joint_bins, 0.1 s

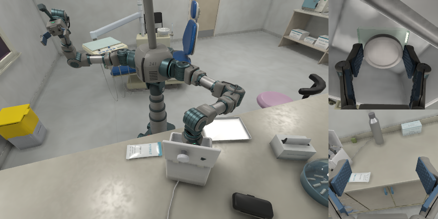R joints 88 55 -17 110 -85 82 24, 450 -241 539, 69 67 -27, 65 -74 -17, 96. L joints 94 74 -79 95 -88 102 -113, 463 468 153, 0 -1 -100, 71 -70 1, 61. Torso joints 323. Base. Camera 851 576 773, -64 -38 -67, -49 87 -3

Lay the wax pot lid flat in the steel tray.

128 128 128 128 128 128 128 255 135 127 133 127 130 136 129 137 128 128 128 128
